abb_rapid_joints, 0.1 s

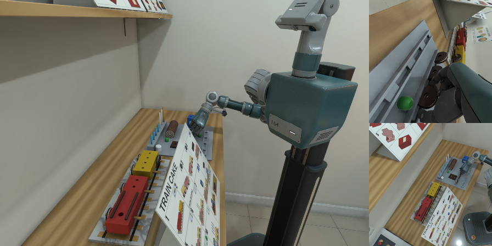R joints -49 18 66 117 93 -78 -107, 185 -468 37, 41 -27 -87, 56 83 0, 32, tips 15 14 124, 15 79 126, 7 44 74, -10 40 66, -22 39 59. Torso joints 703. Base. Camera 707 475 615, -40 -81 -43, -90 43 3
MoveAbsJ [-49.2,18.3,66.4,116.9,92.9,-78.4,-106.7], vmax, fine, tool0;
g_MoveTo 32.1;
Set_thumb [14.7,14.2,124.4];
Set_index [14.8,79.1,125.7];
Set_middle [6.6,43.6,73.9];
Set_ring [-9.8,40.0,66.1];
Set_little [-21.5,38.9,59.4];
Set_torso [702.6];
Set_base [0.0,0.0,0.0];

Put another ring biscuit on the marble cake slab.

MoveAbsJ [-49.2,18.1,66.4,117.1,92.9,-78.4,-106.6], vmax, fine, tool0;
g_MoveTo 25.7;
Set_thumb [14.7,19.2,124.4];
Set_index [14.8,74.1,125.7];
Set_middle [6.6,43.2,73.5];
Set_ring [-9.9,40.0,65.6];
Set_little [-21.3,38.8,59.4];
